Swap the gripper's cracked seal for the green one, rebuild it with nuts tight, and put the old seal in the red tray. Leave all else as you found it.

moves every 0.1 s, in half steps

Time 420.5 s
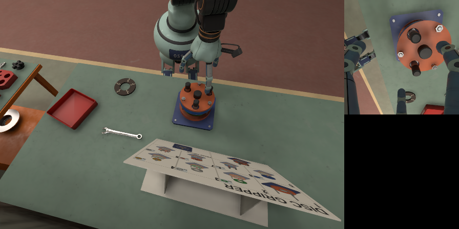C561 R525610347500600499424499435131t500425649i563536649m437536649e514505423

Rt500493498
hold
Rt500499500
Ri501501500m499501500
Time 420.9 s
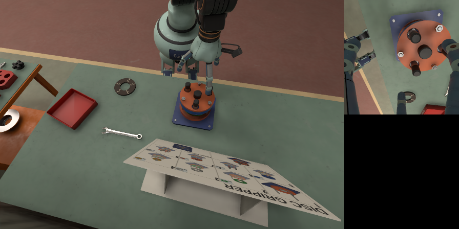C561 R525610347500600499424499435142t500418647i570540646m430540646e514505423

R500500500500494500500t500507500i494496500m507496500
R500500500500474500500t500513500i489494500m511494500
R500500500500454500500m510494500
R499500502500446500500t500509500i490495500m509495500
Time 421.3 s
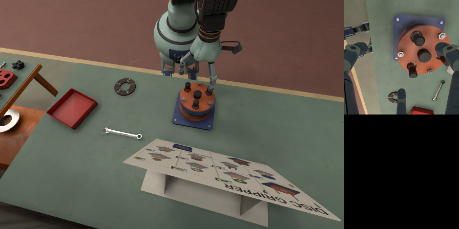C561 R525610347500600499442499419123t500430647i560535647m440534647e514505423

R499500502500444500500t500506500i490494500m510494500
R500500500500444500500t500505500i490494500m510494500
R500502500500446500500t500505500i490494500m510494500
R500502500500446500500t500507500i490494500m510494500
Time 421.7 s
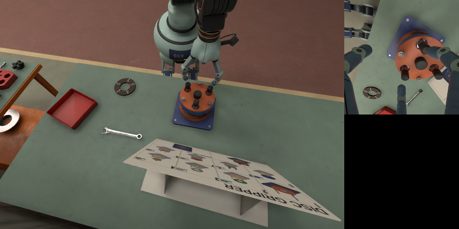C561 R525611347500600499480499402100t500437647i548528647m452528647e514505423

R500502500500444500500t500508500i490494500m510494500
R500500500500444500500t500509500i490494500m510494500
R500500500500446500500t500509500i490494500m510494500
R500502500500446500500t500509500i490494500m511494500
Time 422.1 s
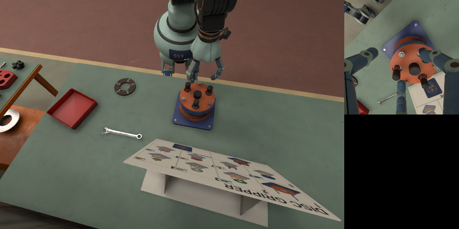C561 R525611347500600499522499402075t500448647i536521647m463521647e514505423

R500502500500446500500t500508500i489494500m511494500
R500500500500444500500t500511500i489494500m511494500
R500500500500444500500t500512500i489494500m511494500
R500502500500444500500t500512500i489494500m511494500
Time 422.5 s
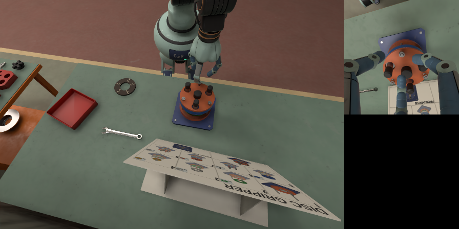C561 R525611347500600499560499420046t500462647i524514647m476514647e514505423

R500502500500446500500t500513500i490494500m510494500
R500502500500446500500t500513500i495497500m505497500
R500500500500444500500t500513499i496498499m504498499
R500500500499444502500t500504498i494497497m506497497
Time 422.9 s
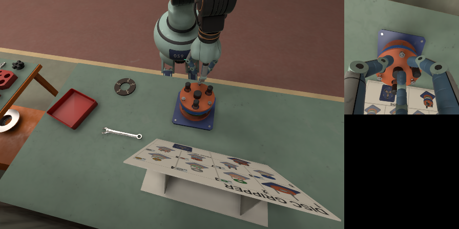C561 R525611347500600499587499451025t500477647i517510647m484509647e514505422

R500502500499446502500t500512494i481489490m518489490
R502502501500446500500t500504499i496497498m505497498
R500502500500446500500t500513496i488493493m512493493
R500500500500444500500t500518491i481490486m519490486
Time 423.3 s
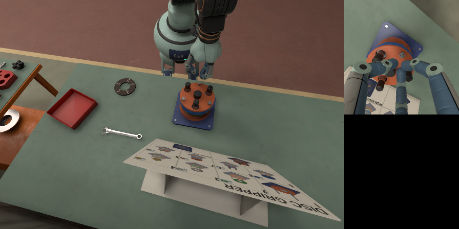C561 R525612347500600499600500491001t500487643i506502641m494502641e514505422

R500500500500444500500t500498501i503502502m497503502
R500502500500444500500t500493505i510507506m490508506
R500502500502446501500t500493505
R500500500502446501500
